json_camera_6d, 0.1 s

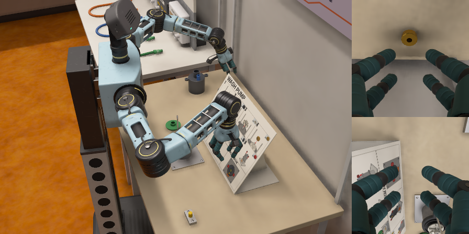R 177 128 1548, 4 78 63, -95 22 -21, 27, tips 19 -22 131, 19 21 131, -19 21 131, -19 -21 131. L 274 -240 2222, 37 66 66, -31 -58 75, 35, tips 19 26 131, 19 -25 131, -19 -26 131, -19 25 131. Base. Camera 1277, -4 -78 -62
{"right": {"position": [0.177, 0.128, 1.548], "rotation": [0.301, 0.587, -0.751, -0.953, 0.218, -0.211], "gripper": 0.027, "thumb": [0.019, -0.022, 0.131], "index": [0.019, 0.021, 0.131], "middle": [-0.019, 0.021, 0.131], "ring": [-0.019, -0.021, 0.131]}, "left": {"position": [0.274, -0.240, 2.222], "rotation": [-0.877, 0.480, 0.008, -0.311, -0.581, 0.752], "gripper": 0.035, "thumb": [0.019, 0.026, 0.131], "index": [0.019, -0.025, 0.131], "middle": [-0.019, -0.026, 0.131], "ring": [-0.019, 0.025, 0.131]}, "base": [0.000, 0.000, 0.000]}

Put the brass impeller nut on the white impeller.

{"right": {"position": [0.177, 0.128, 1.548], "rotation": [0.301, 0.587, -0.751, -0.953, 0.218, -0.211], "gripper": 0.027, "thumb": [0.019, -0.022, 0.131], "index": [0.019, 0.022, 0.131], "middle": [-0.019, 0.021, 0.131], "ring": [-0.019, -0.021, 0.131]}, "left": {"position": [0.279, -0.231, 2.229], "rotation": [-0.877, 0.480, 0.008, -0.311, -0.581, 0.752], "gripper": 0.035, "thumb": [0.019, 0.026, 0.131], "index": [0.019, -0.026, 0.131], "middle": [-0.019, -0.026, 0.131], "ring": [-0.019, 0.025, 0.131]}, "base": [0.000, 0.000, 0.000]}
